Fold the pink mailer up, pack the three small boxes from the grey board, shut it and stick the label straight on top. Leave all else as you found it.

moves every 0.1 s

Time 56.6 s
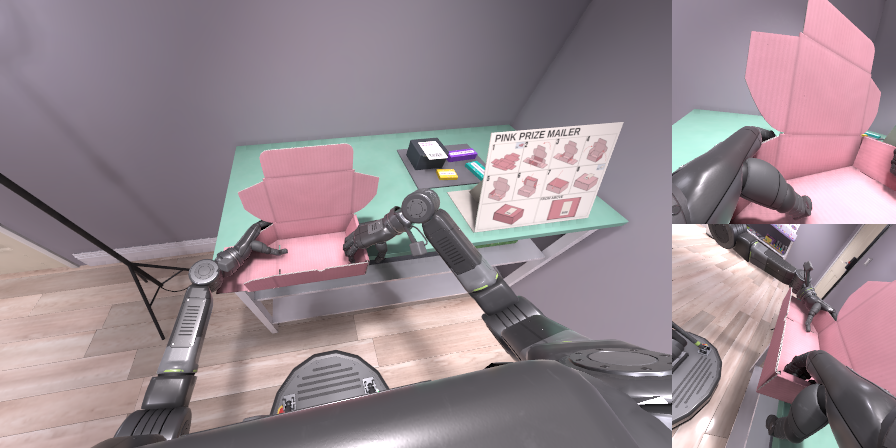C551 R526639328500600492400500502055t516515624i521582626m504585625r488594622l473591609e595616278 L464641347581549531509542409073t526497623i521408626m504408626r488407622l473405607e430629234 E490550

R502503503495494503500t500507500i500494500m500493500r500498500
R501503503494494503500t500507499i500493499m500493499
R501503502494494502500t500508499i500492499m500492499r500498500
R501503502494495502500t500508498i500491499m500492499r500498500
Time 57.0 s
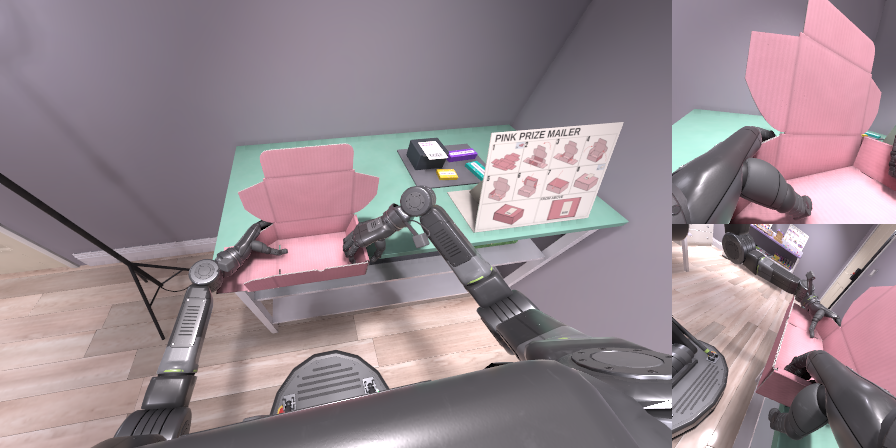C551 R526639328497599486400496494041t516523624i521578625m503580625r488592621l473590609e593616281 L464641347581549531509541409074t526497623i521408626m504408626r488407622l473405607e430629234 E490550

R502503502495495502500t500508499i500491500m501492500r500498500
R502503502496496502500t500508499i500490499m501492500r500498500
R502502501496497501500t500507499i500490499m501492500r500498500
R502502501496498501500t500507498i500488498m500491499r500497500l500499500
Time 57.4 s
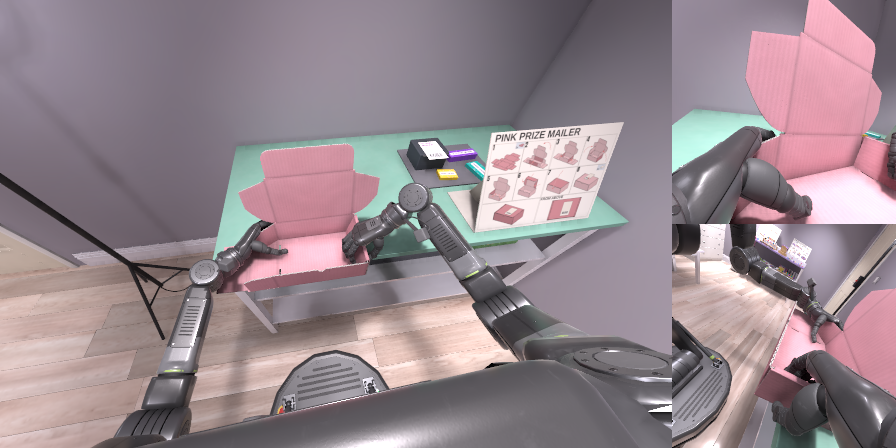C551 R525640328495598480401492488027t516532622i521574625m504575625r488589621l473590609e592615283 L464641347581550531509541409074t526497623i521408626m504408626r488407622l473405607e430629234 E490550

R502502501496498501500t501507498i500488498m500491499r500497500
R503501501497498501500i500489498m500491499
R503501501497498501500t501507498i500488498r500497500l500498501
R503500501496498502500t501510497i500487497m500492498r500497500
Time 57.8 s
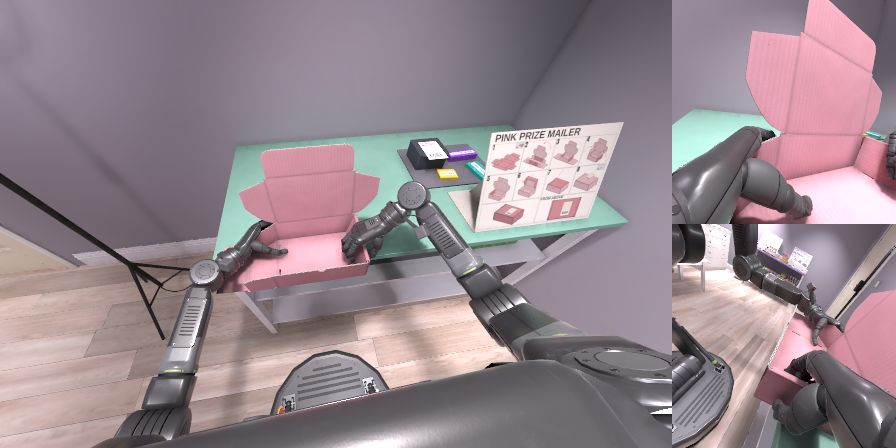C551 R524640328493597477402489486022t516534622i521570625m504572625r488586621l473589609e590615284 L464641347581550531509541409074t526497623i521408626m504408626r488407622l473405607e430629234 E490550

R503498501496498502500t501511496m500492498r500497500
R503497501496499503500t501513496i499487497m501491498r500497500l500501500
R502496501496499503500t501514495i499486496r500497500
R502496501496499503500t501515495i500485497m501491498r500496500
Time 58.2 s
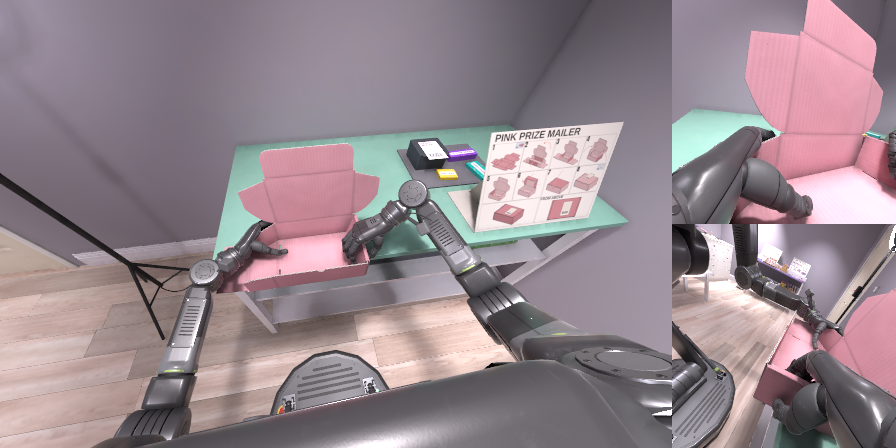C551 R524639328489595472403484484020t517535622i520569625m504570626r488582621l473588610e589615285 L464641347581550531509541409074t527497623i521408626m504408626r488407622l473405607e430629234 E490550

R502496502497499502500t501517493i500485496m500491497r500496500
Rt501518493i500484496m500490497r500496500
Rt500520492i499483495r500496500 Lt485513497
Rt500520492r500496500
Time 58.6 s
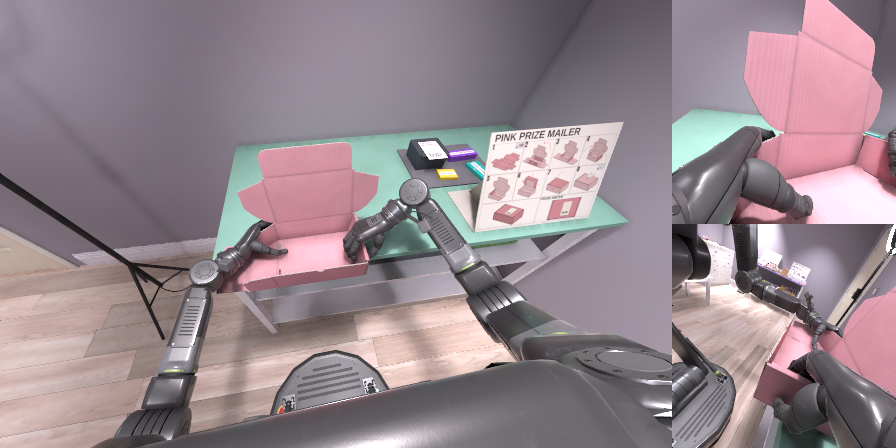C551 R524638328488595470403483484017t517536622i521567625m504568625r488577622l473588610e589615285 L464641347581549531509541409074t527497623i521408626m504408626r488407622l473405607e430629234 E490550

R501498501t501521491i499483495m501491497r500496499
Rm501491497r500496499
hold
R500498501
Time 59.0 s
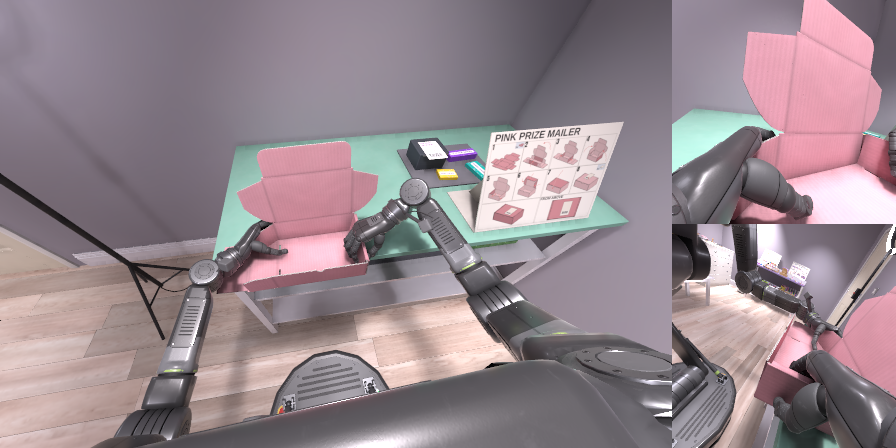C551 R524638328488595470403483484013t516537621i520565625m504565625r488573621l473588610e589615285 L464641347581549531509541409074t527497623i521408626m504408626r488407622l473405607e430629234 E490550

Rt501521491i500485495m500493498r500498500
hold
hold
Rt501521491i500485495m500493498r500498500
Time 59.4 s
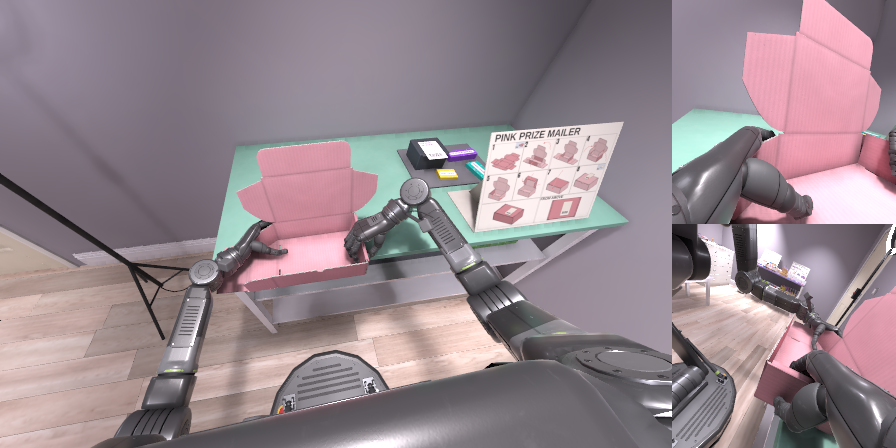C551 R524638328488595470403483484011t516538621i521564625m504564625r488571621l473588610e589615285 L464641347581549531509541409074t527497623i521408626m504408626r488407622l473405607e430629234 E490550

hold
hold
Rt501522490m501494498r500498500
hold
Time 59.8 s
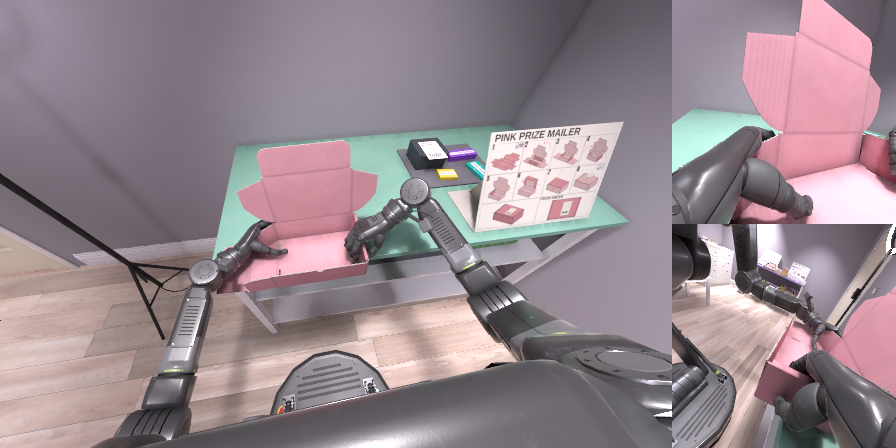C551 R524638328488595470403483484009t516539621i521562625m504562625r488569621l473588610e589615285 L464641347581549531509541409074t527497623i521408626m504408626r488407622l473405607e430629234 E490550

R499498501
Rr500498500
Ri499488496m500496499
hold
Rt500521490r500498500
Rt501522490
Rm500496499
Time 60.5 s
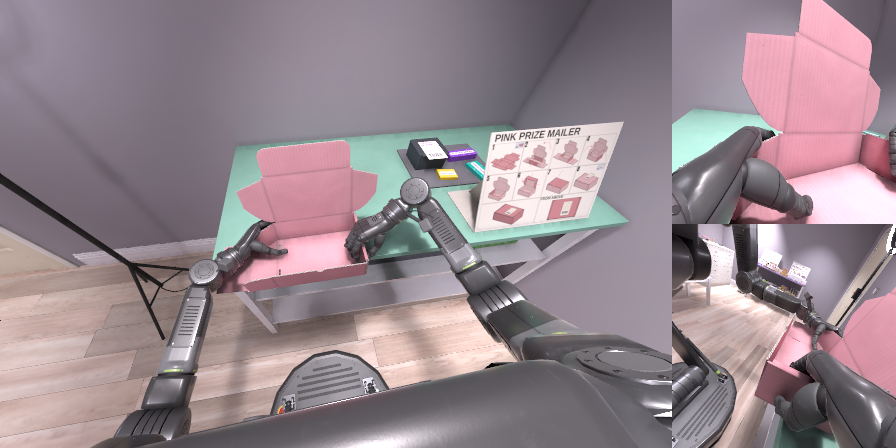C551 R525638328488595470403483484006t516540622i521560625m504560624r488565621l473588609e589615285 L464641347581549531509541409074t527497623i521408626m504408626r488407622l473405607e429629234 E490550

Rt501522490i500488496r500498500
hold
Ri499487496
Rt501523489m500496499r500499500
R498498501r500499500
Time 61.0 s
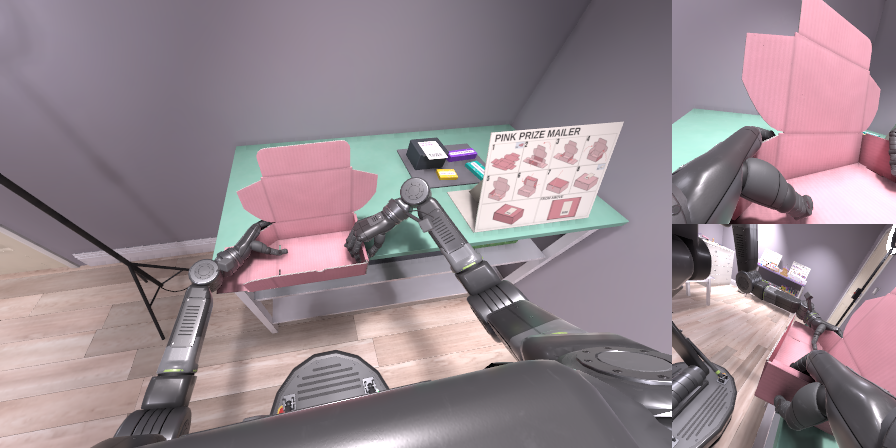C551 R525638328488595470403483484005t516540622i521560625m504560625r488563621l473588609e589615285 L464641347581549531509541409074t527497623i521408626m504408626r488407622l473405607e429629234 E490550

R498497501
Rr500499500
R498497501t501523489m501493497r500499500
hold
Rr500499500
